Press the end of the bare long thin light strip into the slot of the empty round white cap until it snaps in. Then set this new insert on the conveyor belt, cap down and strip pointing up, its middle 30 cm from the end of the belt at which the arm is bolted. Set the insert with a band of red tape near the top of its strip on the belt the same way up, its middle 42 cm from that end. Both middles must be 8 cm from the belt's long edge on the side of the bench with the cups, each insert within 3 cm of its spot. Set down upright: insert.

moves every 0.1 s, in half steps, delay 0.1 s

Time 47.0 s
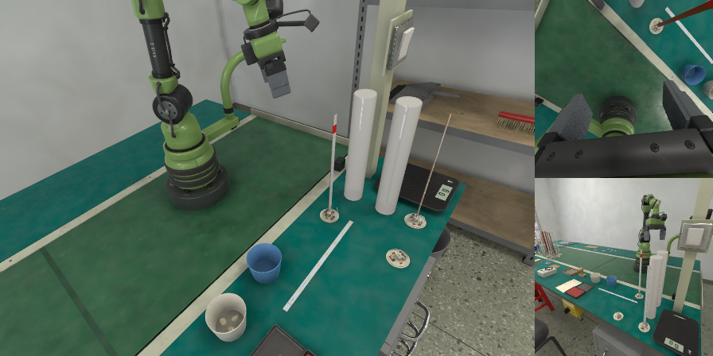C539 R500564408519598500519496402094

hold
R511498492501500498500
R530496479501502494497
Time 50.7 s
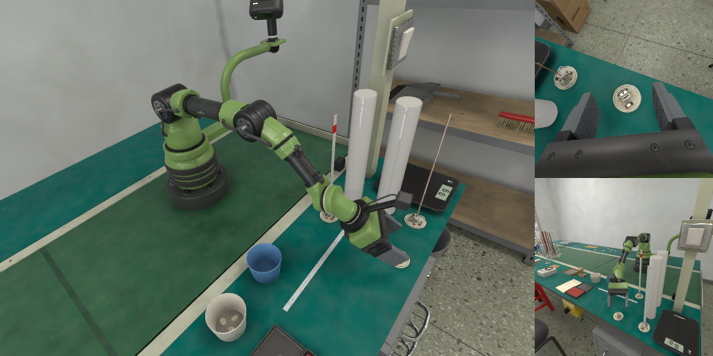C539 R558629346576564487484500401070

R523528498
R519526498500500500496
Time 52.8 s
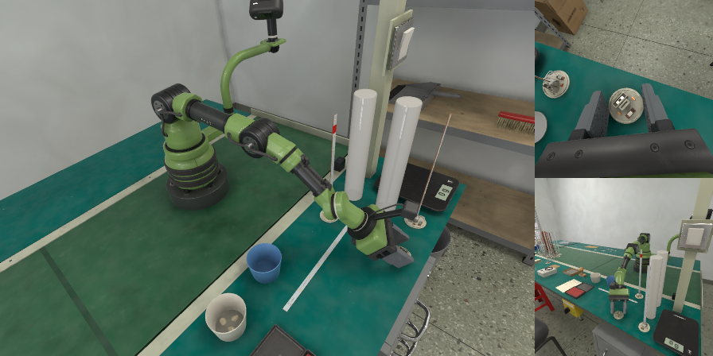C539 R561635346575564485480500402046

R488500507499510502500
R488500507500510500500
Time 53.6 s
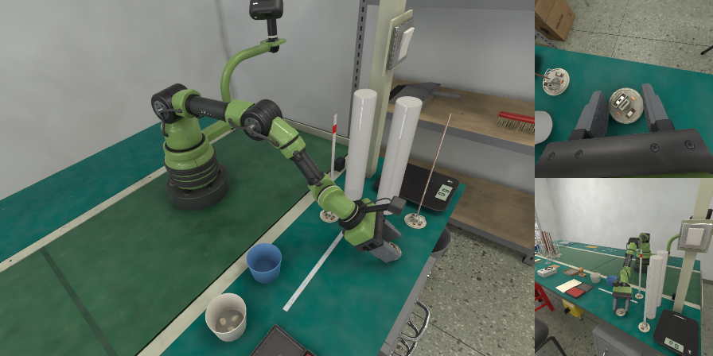C539 R557635349572564475467500406046

R488508507500510500500
R491514505500508500500
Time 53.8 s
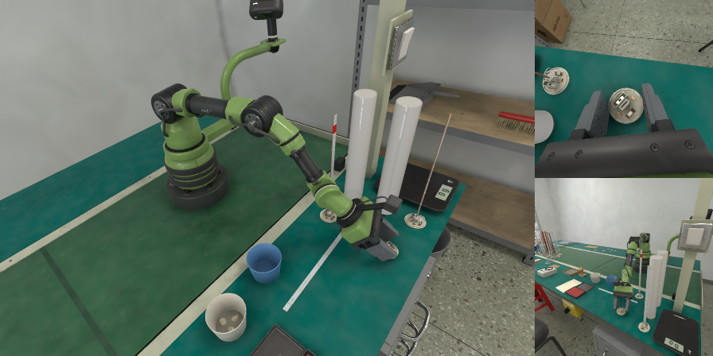C539 R556635349571565473464500407046

hold
R498508499
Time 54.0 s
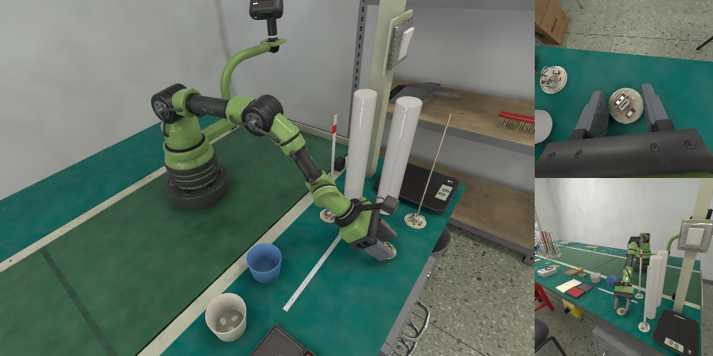C539 R555636350570565471461500408046

hold
R500502500500500500520
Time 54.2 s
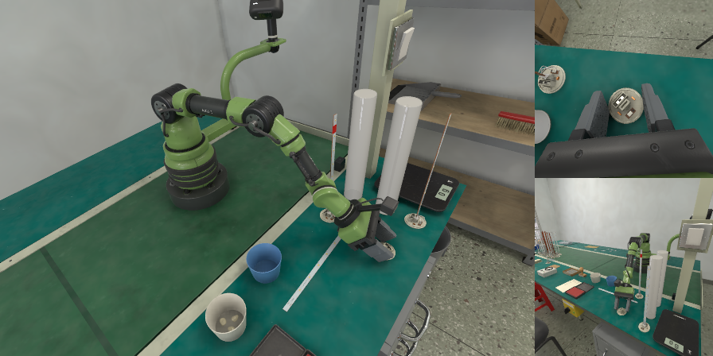C539 R555637350570565470461500408046

R500500500
hold
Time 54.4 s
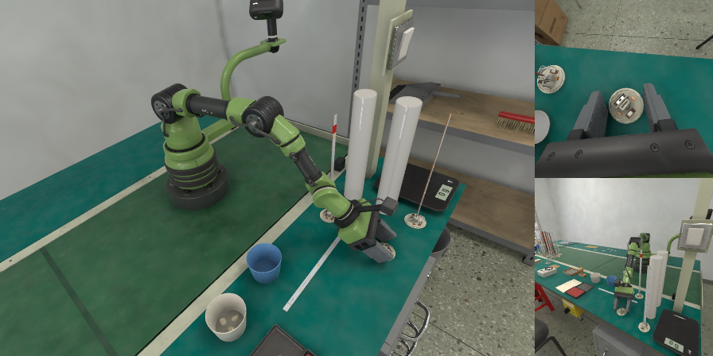C539 R555637350570565470461500408060

hold
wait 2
R496482498499496502500
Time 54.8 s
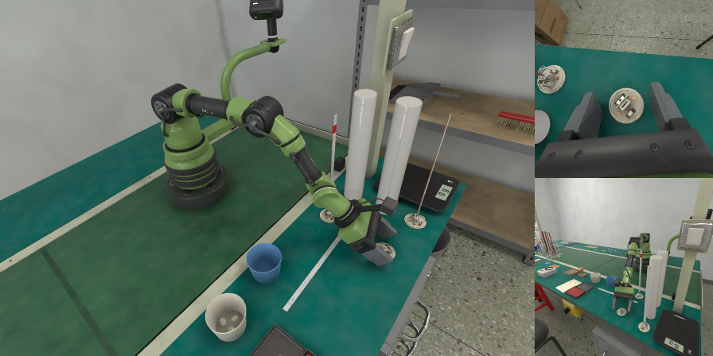C539 R555637350570565470461500408066

R492464498496490505500
R484456497494484508500
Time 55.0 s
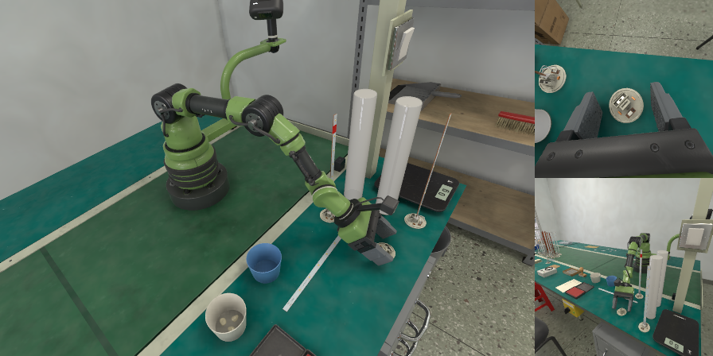C539 R554635350570565471462500408066

R478464496493478510500
R473476496494474513500
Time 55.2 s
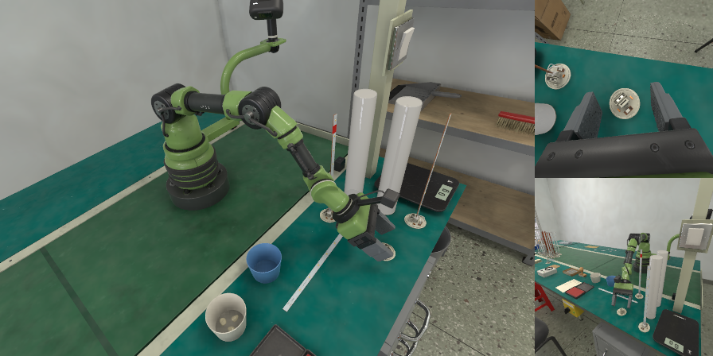C539 R553631349570566473467497406066

R470484497493472514500
R470490499493472514500
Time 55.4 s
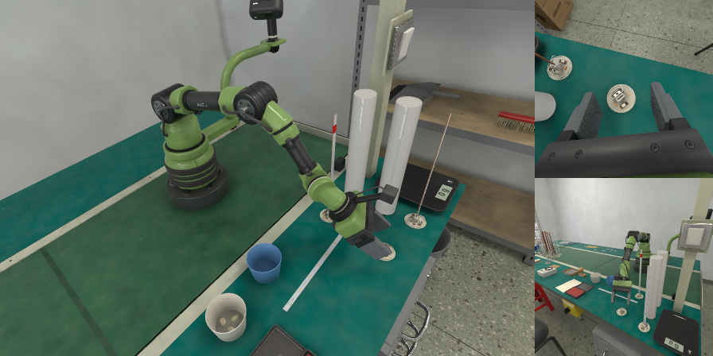C539 R550629349570568478475494403066

R468494498492472516500
R467496500492472516500
